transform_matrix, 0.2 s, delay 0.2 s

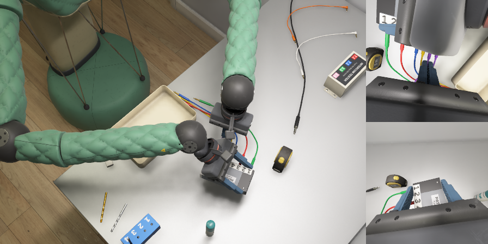R 1028 -261 109, 75 19 -64, 25 -97 0, 70. L 920 -189 99, 5 -20 -98, -96 -27 0, 3. Camera 1190 -680 1289, -30 34 -89, 78 63 -3
right matrix: 0.617 0.251 0.746 1.028 0.160 -0.968 0.193 -0.261 0.770 0.000 -0.638 0.109; gripper: 0.070
left matrix: 0.266 -0.962 0.054 0.920 -0.942 -0.272 -0.196 -0.189 0.204 0.001 -0.979 0.099; gripper: 0.003

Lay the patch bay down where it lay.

right matrix: 0.620 0.251 0.743 1.028 0.160 -0.968 0.194 -0.261 0.768 -0.002 -0.640 0.109; gripper: 0.060
left matrix: 0.266 -0.962 0.055 0.921 -0.942 -0.272 -0.196 -0.201 0.204 0.000 -0.979 0.099; gripper: 0.000
